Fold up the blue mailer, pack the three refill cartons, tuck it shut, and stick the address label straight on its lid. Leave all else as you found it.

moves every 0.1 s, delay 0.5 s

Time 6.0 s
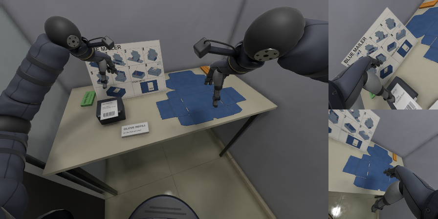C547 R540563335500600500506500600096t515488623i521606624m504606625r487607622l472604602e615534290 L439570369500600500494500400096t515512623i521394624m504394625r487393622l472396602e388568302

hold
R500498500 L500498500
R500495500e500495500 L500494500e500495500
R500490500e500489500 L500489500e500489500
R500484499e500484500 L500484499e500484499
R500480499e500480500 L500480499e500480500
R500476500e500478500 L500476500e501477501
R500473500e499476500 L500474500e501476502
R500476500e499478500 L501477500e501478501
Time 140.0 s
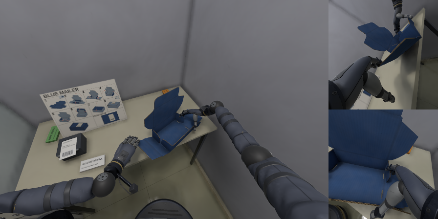C547 R538660374463587468445507583096t515476617i522617617m504619618r487618615l472615594e581605294 L457649321489586550456541420096t515512623i521394624m504394625r488393622l472396602e375598255

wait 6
Ri488508493m510477504
hold
Ri488508492
hold
Ri488510492m510478503
Ri487511492
Ri487512492
hold
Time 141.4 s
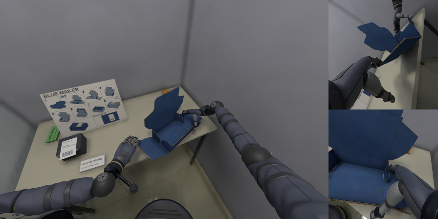C547 R538660374463587468445507583096t515476617i521616618m504618618r487618615l472615594e581605294 L457649321489586550456541420096t515512623i521394624m504394625r488393622l472396602e375598255

Ri487512492
L500500500
hold
Rt500498498i487513489m510480502r500502498l500502498
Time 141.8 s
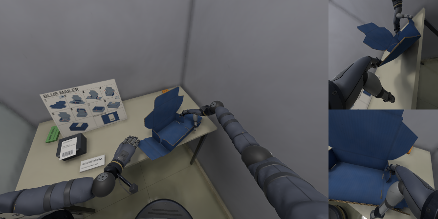C547 R538660374463587468445507583096t515476617i521615617m504618618r487618615l472615594e581605294 L457649321489586550456541420096t515512623i521394624m504394625r488393622l472396602e375598255

R501501498m510481502
R502501496i487513489
R502500494i487513490l500501499
R503499493i487512490m510480503
R504498493
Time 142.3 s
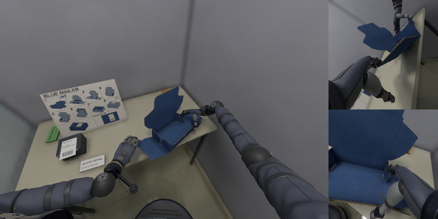C547 R538660374463587468445507583096t515476617i521617617m504618618r487618615l472615594e581605294 L457649321489586550456541420096t515512623i521394624m504394625r488393622l472396602e375598255

R503498494m511481503
R501497496
R501496497
R501494497m511483503
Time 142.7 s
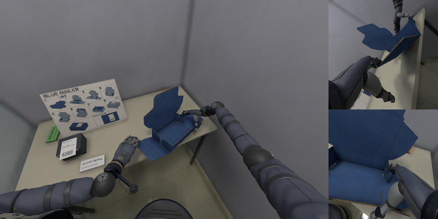C547 R538659373463587468445507583096t515474615i521620616m504619617r487620613l472616593e583606292 L457649321489586550456541420096t515512623i521394624m504394625r488393622l472396602e375598255

R501492497i487511491
R502490497t499500501
R502487497i487510492m511485504
R503485497m511486504
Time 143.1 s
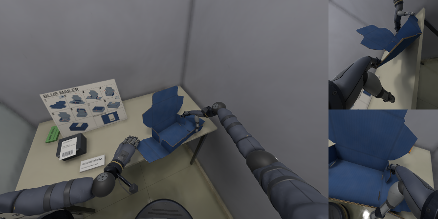C547 R539658370463587467445508583096t515474615i521620615m504618617r487620613l472616593e585607290 L457649321489586550456541420096t515512623i521394624m504394625r488393622l472396602e375598255

R503485498m511487504
R503488498i488508493m511488503 Li500501500
R502491499m511489503 Li500502500
Ri488506494m510490502 Li500503501
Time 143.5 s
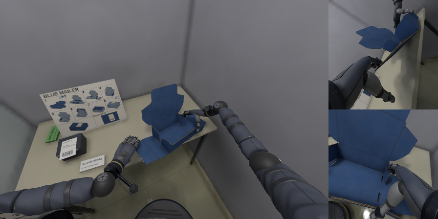C547 R540655369463587467445509583096t515474615i521621615m504617617r487620613l472616593e587607289 L457649321489586550456541420096t515512623i521394624m504394625r488393622l472396602e375598255

Rt499500500i489505495m510492502 Li499505502
Rm510493502 Li499506502
Rt499501500i490503496m509496501 Li500503501
Ri490503497m509497501
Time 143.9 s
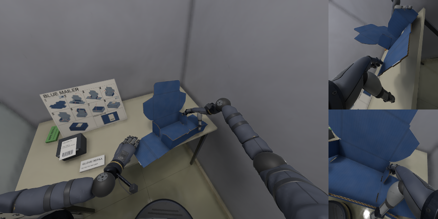C547 R541649368464587467445509583096t515474615i520622614m505615618r487620613l472616593e590606288 L457649321489586550456541420096t515512623i521395624m504394625r488393622l472396602e375598255

Ri490502497m509498500
Ri490501498m509499500
Rt501500499i491500498m509500499 Li500501500
Ri491499499m509501499 Li500502500
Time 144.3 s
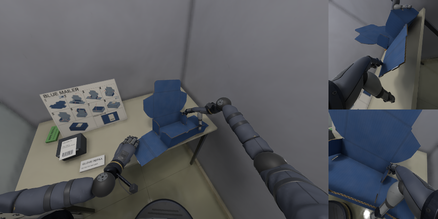C547 R541649368463587467445509583096t514474615i520624613m505614619r487620613l472616593e590606288 L457649321489586550456541420096t515512623i520399625m504394625r488393622l472396602e375598255

Rt501499500m509502499 Li501502501
Ri492498500m509502499 Li501504501
Rm509502498
R500500499i492497501m509503498 Li500499500
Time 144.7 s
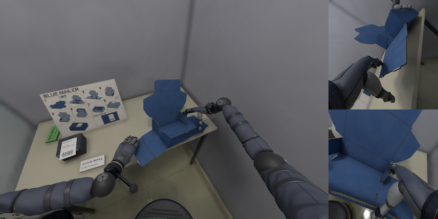C547 R541649368463587467445509583096t514475615i520624613m505615619r487620613l472616593e590606288 L457649321489586550456541420096t515512623i521399625m504394625r488393622l472396602e375598255

R500500499500500500500i492496502 Li500493499
R501502500501500499500m508504499 Li500492498
R500503500502501497500i493495502
R500504500503501496500m507504499 Li500497499
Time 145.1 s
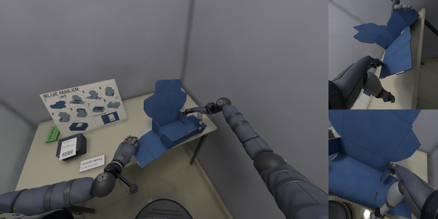C547 R541649368463587466445509583096t515474615i520623613m505617618r487620613l472616593e590606288 L457649321489586550456541420096t515512623i521402626m504394625r488393622l472396602e375598255

R500503500503500496500i494495501m506504498
R500504500503500496500i495495502
R500504500503501496500m505505498e504499497
R500504500503501496500i496496502e505499497
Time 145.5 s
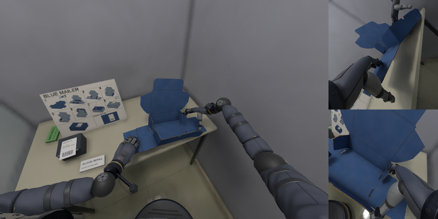C547 R541650368465588467445509583096t515474615i519622614m506618618r487620613l472616593e590606287 L457649321489586550456541420096t515512623i521396625m504394625r488393622l472396602e375598255

R500504500504500496500i496496501m504507497
R500504500504500496500m503507497
R500504500503501496500i497496502
R500504500503501495500m503507497
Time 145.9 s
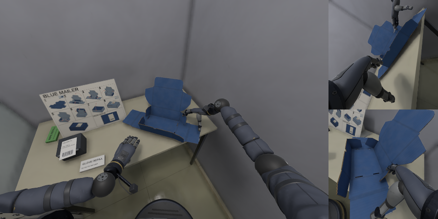C547 R541652368471591471447509584096t515474615i519620615m507617618r487620613l472616593e591607286 L457649321489586550456541420096t515512623i521394624m504394625r488393622l472396602e375598255

R500505500503500495500i497495502m503506497
R500505500504500496500i497495502m502505497
R500505500504501496500i498495502
R500504499503501495500m502504498
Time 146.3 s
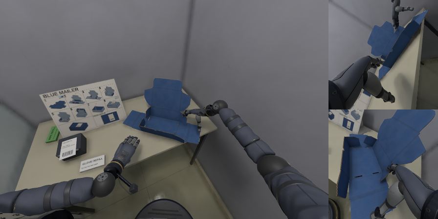C547 R542653368476594476448508585096t515474615i519620615m506619617r487620613l472616593e592607285 L457649321489586550456541420096t515512623i521394624m504394625r488393622l472396602e375598255

R500504500503500495500
R500504500503500496500i498495502m501503499
R500504500503500496500
R501504500503501496500i499496502
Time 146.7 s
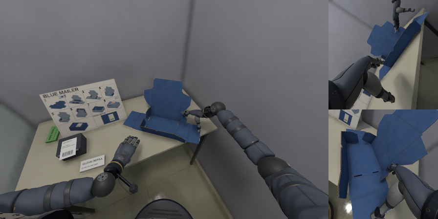C547 R542656369483597481449508586096t515474615i519620615m505621616r487620613l472616593e593608284 L457649321489586550456541420096t515512623i521394624m504394625r488393622l472396602e375598255

Rm501501500
R500501499501500499500
Rm501500500
Ri499498501m501500500
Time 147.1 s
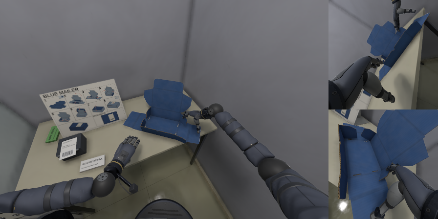C547 R542658369489598486450507587096t515474615i520619616m505622616r487620613l472616593e593609283 L457649321489586550456541420096t515512623i521394624m504394625r488393622l472396602e375598255

Ri499499500
Rm501499500
hold
Ri499500500
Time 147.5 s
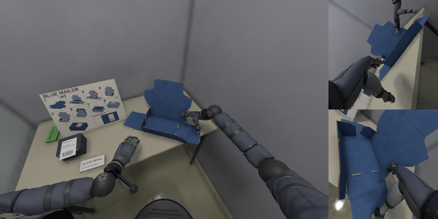C547 R542659369492599488451506587096t515474615i520618617m504622616r487620613l472616593e593609282 L457649321489586550456541420096t515512623i521394624m504394625r488393622l472396602e375598255

hold
Ri500501500
Rm501499501
hold
Rm500499501
hold
Ri499501499
Rm500499500
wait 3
Ri500501499
hold
hold
Ri500501500
hold
hold
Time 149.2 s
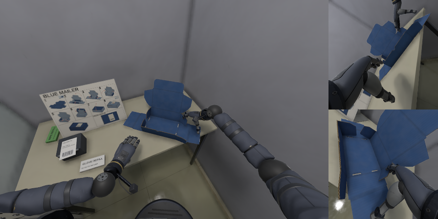C547 R542659369492599488451506587096t515474615i521619616m504620617r487620613l472616593e593609282 L457649321489586550456541420096t515512623i521394624m504394625r488393622l472396602e375598255

hold
hold
hold
Ri499500500
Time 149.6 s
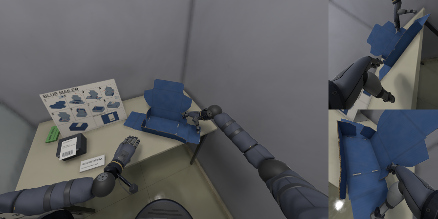C547 R542659369492599488451507587096t515474615i521619615m504620617r487620613l472616593e593609282 L457649321489586550456541420096t515512623i521394624m504394625r488393622l472396602e375598255

hold
hold
hold
hold
Rm501500500
hold
hold
Ri499500501
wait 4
Ri499500499
hold
Ri499499499
hold
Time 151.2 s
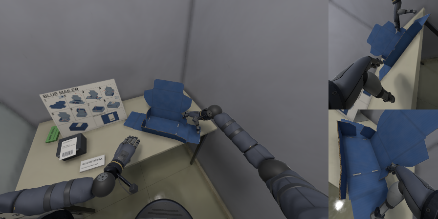C547 R542659369492599488451506587096t515474615i521620616m504620617r487620613l472616593e593609282 L457649321489586550456541420096t515512623i521394624m504394625r488393622l472396602e375598255

hold
hold
hold
hold
Ri499500500
Rm500500501
hold
Ri499500501
Rm500499500
Ri500500501
hold
hold
hold
Ri499500499m500500499
hold
hold
Rm501501500
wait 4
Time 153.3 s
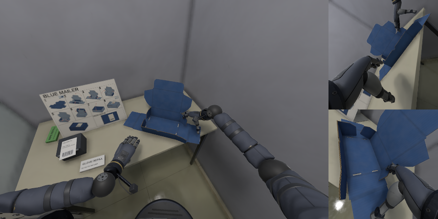C547 R542659369492599488451507587096t515474615i521619615m504620617r487620613l472616593e593609282 L457649321489586550456541420096t515512623i521394624m504394625r488393622l472396602e375598255

hold
hold
hold
Ri500500501m501499500
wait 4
Rm500500501 Lt500503499i500496498m500498499
Ri499499500 Lt499511495i500488493m500492495r500495497l500498499
Ri499499499 Lt499517491i500484490m500485490r500488493l499492495
Lt502520487i500480485m500484489r500480486l498486489
Lt503515488m500484488r500485489l498485486
Lm500489492l499489489
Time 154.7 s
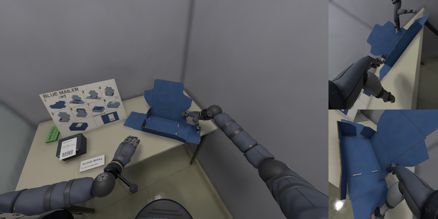C547 R542659369492599488451506587096t515474615i521620616m504620617r487620613l472616593e593609282 L457649321489586550456541420096t515512623i521394624m504394625r488393622l472396602e375598255

Lt501503496m500494495r500493494
Ri499500500 Ll500496496
Rm500500499 Lm500499499l499496496
L500500501499500500500t498496503i500505505m500505505r500505504l501503503
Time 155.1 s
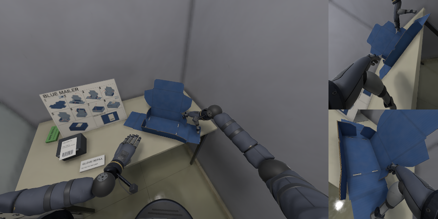C547 R542659369492599488451506587096t515474615i521619615m504620617r487620613l472616593e593609282 L457649321489586550456541420096t515531612i521375612m504378615r488378612l471386595e375598255

L503499505498502501500t498490508m500508506r500510509
Ri500500501 L506499510497506502500t499494506i500506505m500505505r500505504
L510498518495511503500t500496503i500507505m500506504r500505504
R500500501 L514497525493514503500m500504503r500503502
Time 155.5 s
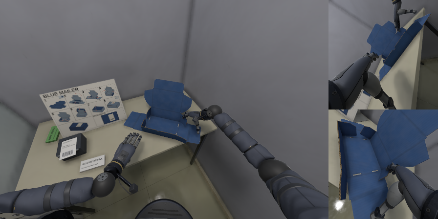C547 R542659369492599488451506587096t515474615i521619615m504620617r487620613l472616593e593609282 L457649321489586550456541420096t517537607i521370607m504370609r487370605l471380589e375598255

L517496528492516504500t500499500
Ri499500500 L518496529492518504500t500497501
Rm501501501 L518495530492518504500t500499500i500502501
L518495530492518504500t500494503i500505502m500503501
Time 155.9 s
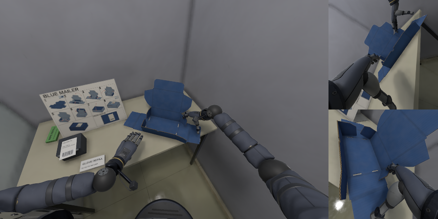C547 R542659369492599488451507587096t515474615i521620615m504620616r487620613l472616593e593609282 L459649324490587548450537422096t515529613i521376612m504376614r487377611l472383592e376598257

L518496529492518504500t500499501i499500500m500499500
L518496530491518504500i500498499m500499500
Rm501499500 L518496530491518504500
L518496530492517504500
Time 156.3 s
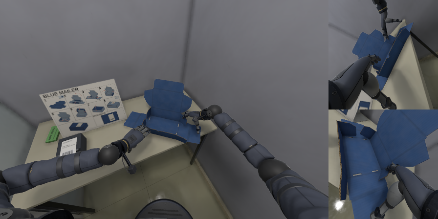C547 R542659369492599488451506587096t515474615i521619616m504620616r487620613l472616593e593609282 L466648336495592539429524434096t515527614i521381616m504380617r488380613l472383593e377594270

L517497531492516504500
L517498533493514503500e531482535
L516500535496510502500e532491528
Ri499500499m500499499 L513503533498506501500
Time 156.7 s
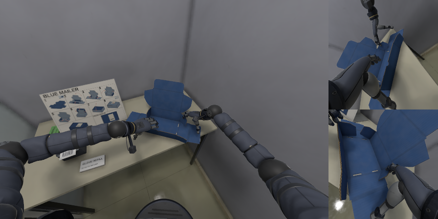C547 R542659369492599488451506587096t515474615i521620616m504621617r487620613l472616593e593609282 L474646349497596528412511453096t515525616i521381616m504380617r488380613l472383593e383586288

L509504526
L505504517
L502502508500500500500
hold
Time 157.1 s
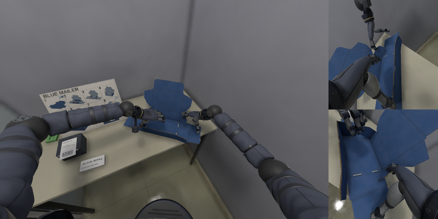C547 R542659369492599488451506587096t515474615i521620616m504620617r487620613l472616593e593609282 L482645363497598519404502474096t515525615i521381616m504380617r488380613l472383593e395577305

Rm501500501
Ri500500501
Rm501501501 L500502500
L501509502
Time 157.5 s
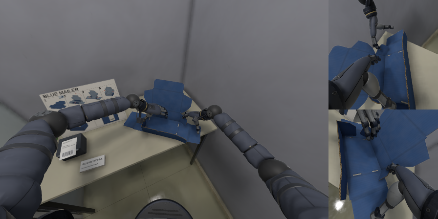C547 R542659369492599488451506587096t515474615i521620615m504619616r487620613l472616593e593609282 L485647373497598517403501477096t515525615i521381616m504380617r488380613l472383593e405578311

Ri499499500 L503517505
L504528510500499500500
Rm500499500 L505536513
L504537511
L502533508
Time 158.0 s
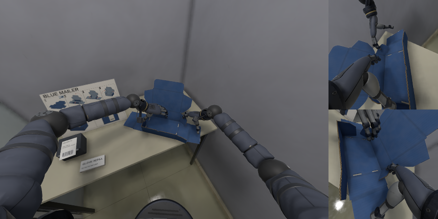C547 R542659369492599488451507587096t515474615i521620616m504620617r487620613l472616593e593609282 L485647374497598517403501477096t515525615i521381616m504380617r488380613l472383593e406578312

L501526504e516513500
L500521501
L500515500
L500511499
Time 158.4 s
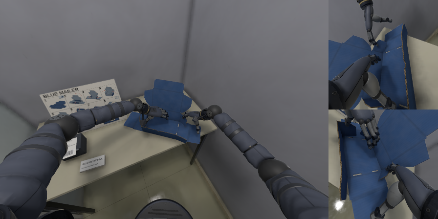C547 R542659369492599488451506587096t515474615i521619616m504621617r487620613l472616593e593609282 L487659377497599517403501476096t515525615i521381616m504380617r488380613l472383593e413585312

L500507500
L499505500
L499505500
hold
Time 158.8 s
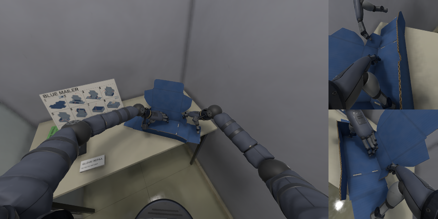C547 R542659369492599488451506587096t515474615i521619616m504620617r487620613l472616593e593609282 L488671380497599517403501476096t515525615i521381616m504380617r488380613l472383593e421592311

Lm500501500
hold
hold
R501500499
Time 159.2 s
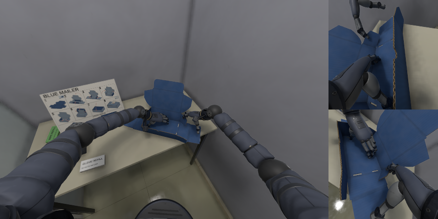C547 R542659369492599488451506587096t515474615i521619616m504620617r487620613l472616593e593609283 L488674380497598517403501476096t515526615i521380615m504379617r488380613l472383593e422594311

R502500498 L499505499t499500500
R503500496
R504499494i500500501 Li499501501m500501501
R505498492 Lt500499500
R505497491
R506497490
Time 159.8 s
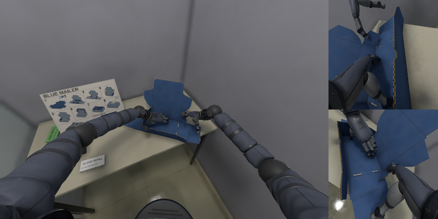C547 R542659369492599488451506587096t515474615i521619616m504620617r487620613l472616593e593609283 L488674380497598518403501476096t515526615i521380615m504380616r488380613l472383593e423594311

R506496490
R506494490i500500499
R506491490 Li500501500
R506486490
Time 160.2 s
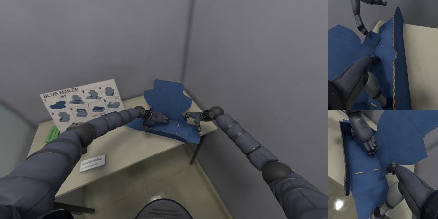C547 R544658366492599489451506587096t515474615i521620616m504620617r487620613l472616593e596609280 L488674380497598518403501476096t515526615i521381616m504380617r488380613l472383593e422594311

R506482491 Lt500499501
R505484493
R503489496
hold
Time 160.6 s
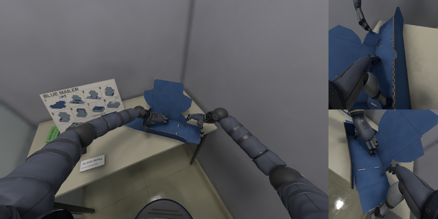C547 R547656361492599488451506587096t515474615i521619616m504620617r487620613l472616593e600609276 L488674380497598518403501477096t515526614i521381616m504380617r488380613l472383593e422594311

R500499501
Li501500500
Lm500500501
hold
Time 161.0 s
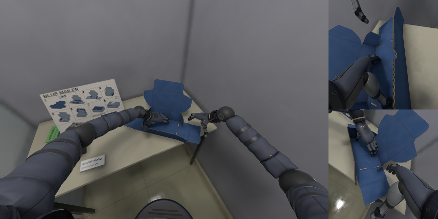C547 R549649357492599489451506587096t515474615i521620615m504620617r487620613l472616593e605607273 L488674380497598518403501476096t515526615i521381616m504380617r488380613l472383593e422594311

hold
R499501502 Li499500500
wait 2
R500501501
Rt500501500i499499501m500498500
Rt500504503i498496504m500477503r500490504l500499501 Lt500498501
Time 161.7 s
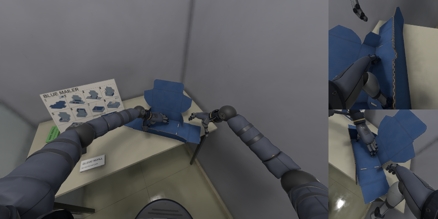C547 R549647356492599488451506587096t515474615i521620615m504620617r487620613l472616593e605607273 L488674380497598518403501476096t515526615i522381616m504380617r488380613l472383593e422594311

Rt503508505i496491506m500444491r500453502l501477512
Rt501511507i495488507m501432468r502425476l504439505
Rt500511505i496489505m502451459r502434456l507427477
Rt499507503m502478469r503467453l506449455 Li501500500
Rt499503501m501494486l503481462
Rm500498494l501498485 Lm500501500
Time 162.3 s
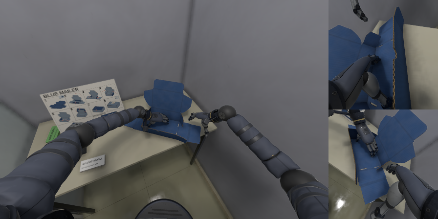C547 R549647357492599488451506587096t515475616i520619617m504614618r487619614l472616594e605607273 L488674380497598518403501476096t515526615i521381615m504380617r488380613l472383593e422594311

Rm500499496
Rt500505501i500496501r500500498l500501497
R500501499501502499500t500510502i500489502 L500505497
R499502495503506499500 L501505494499501500500
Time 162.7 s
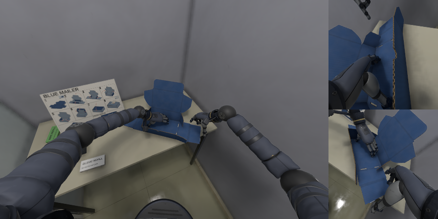C547 R549647357492599488451506587075t516487622i515606623m506546581r490541577l478540578e605607273 L488674380497598518403501476096t515526615i521381615m504380617r488380613l472383593e422594311

R498503488506511500500t500507501i500493501 L504505488499503500500t501498501i500500501
R497502481508516500500t500505500i500495500 L506505482500504500500t502498501
R496503477510520500500 L508505478500505500500t503498501i500501501
R495503475511522500500t500503500 L508505476499505500500t504498501
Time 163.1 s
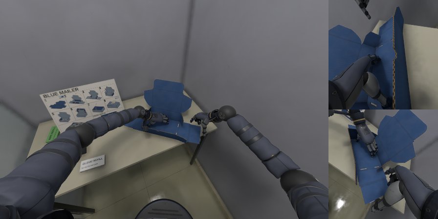C547 R549647357492599488451506587071t515488623i515605624m506544575r490540567l479538562e605607273 L488674380497598518403501476096t515526615i521380615m504380617r488380613l472383593e422594311

R494504475512523500500t500504500i500496500 L507505476499505500500t504498501i501501500
R494504476512523499500t499500500i499500500 L505505476499505500500t504498501m502501501e491498498
R494504477511522499500t500504500i500496500 L504505476499505500500t504498501
R495504478510521500500t499500500i500502500 L503505477499504500500t505498501
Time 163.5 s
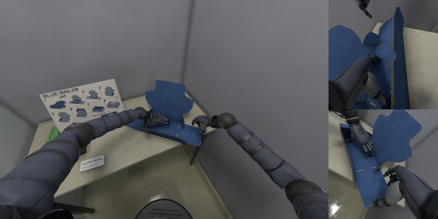C547 R548648351492600497466500594055t516499625i515594626m506544574r490540566l478539560e607610265 L490674376498598518402501479096t513526615i521380616m503380617r488380613l472383593e420594310

R496503482508517500500i500501500 L503505480499504500500
R497502488506511499500t500499500 L501505485
R499502495503506499500 L500505491i501501500
R500502499
